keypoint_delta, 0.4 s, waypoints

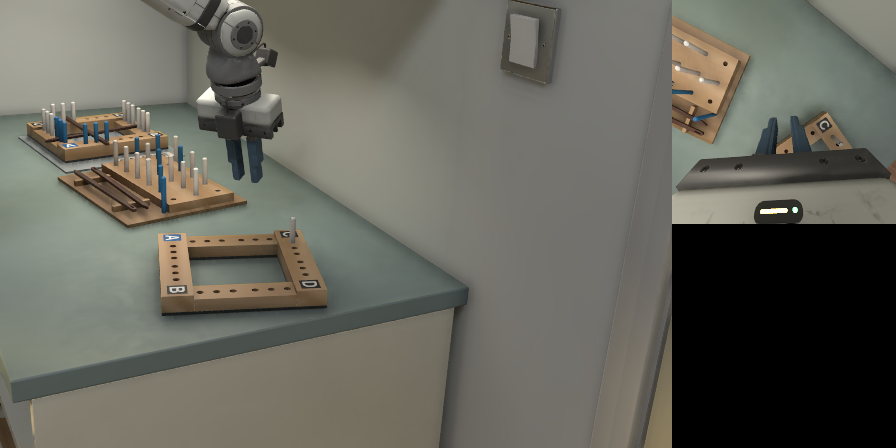R -109 398 1230, 10 97 24, 94 -1 -34, 18. Base. Camera 1303, 2 36 93, 100 -5 0

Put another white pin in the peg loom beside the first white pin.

R405512612499500500499500500 B500500500
